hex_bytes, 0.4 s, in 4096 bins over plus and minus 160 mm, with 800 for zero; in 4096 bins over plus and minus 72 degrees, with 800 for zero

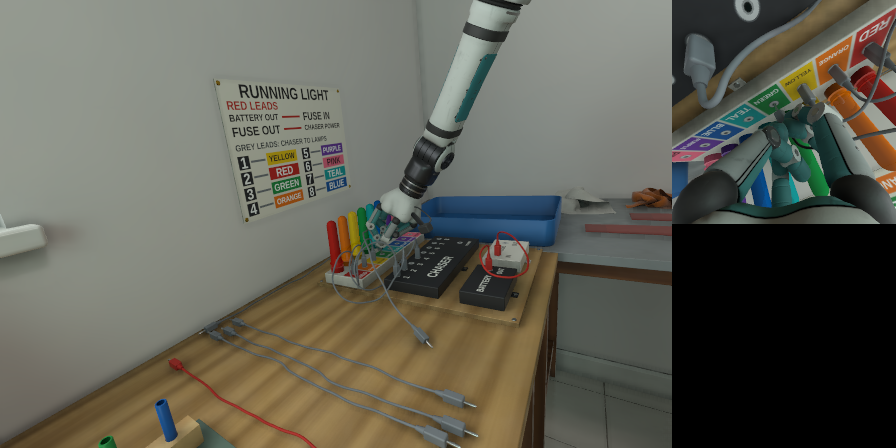R 78 254 767, -51 82 25, -71 -57 42, 21, tips 0 30 96, 11 -1 142, 11 -7 121, 4 -13 113, -11 -1 142. Base. Camera 319, -3 24 97, 99 13 0

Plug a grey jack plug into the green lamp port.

7FE7BD7F07A67FA802DD0800800800800800800800800800800800800800800800800800800
